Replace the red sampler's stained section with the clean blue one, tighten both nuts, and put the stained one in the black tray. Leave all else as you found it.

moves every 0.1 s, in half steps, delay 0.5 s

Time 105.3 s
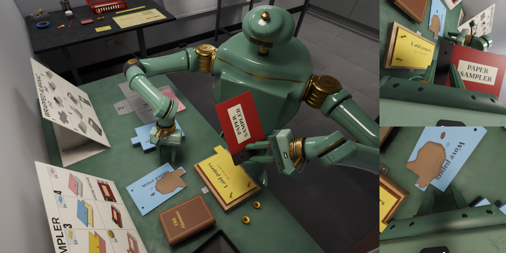C548 R474684374497597474400499507044e439635450 L542642351428559537467424555031e647639341

R478496517500462500500
R478496517500462498500
R480496517502462498500
R480494517502460500500
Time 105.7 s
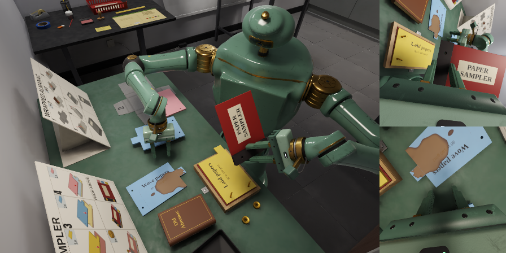C548 R470684377504596474402499482044e437635457 L542642351428559537467424555031e647639341

R480494517500460500500
R478496517500462500500
R478496517500462500500
R477496519500462500500
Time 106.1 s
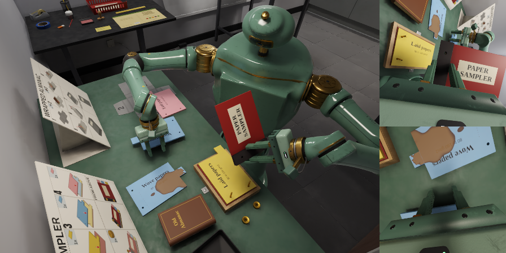C548 R464683381512596477412500452044e436634462 L542642351428559537467424555031e647639341

R479496519502462500500
R479494519502462500500
R478494517500462500500
R478496517500460500500
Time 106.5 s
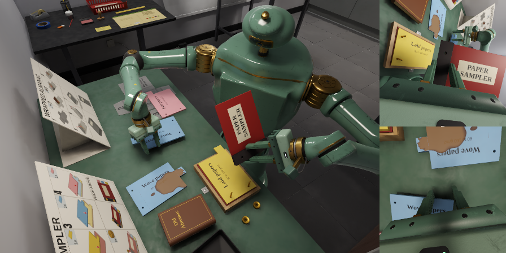C548 R460682384518596480427500431044e436633465 L542642351428559537467424555031e647639341

R477496519502460500500
R477494519502462500500
R477494519500462500500
R478496517500462500500
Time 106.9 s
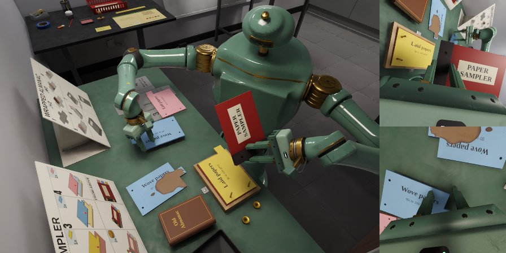C548 R455681388523596487452500412044e436632467 L542642351428559537467424555031e647639341

R477496519500462500500
R477496519502462502500
R477494519502460502500
R478494517500460500500
